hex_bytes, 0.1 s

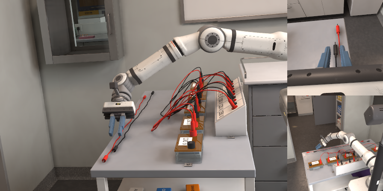R -138 459 1320, -14 58 -81, -99 0 17, 22. Camera 516, -2 25 97, 100 9 0

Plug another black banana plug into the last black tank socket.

7DE7F6869800800800CDD
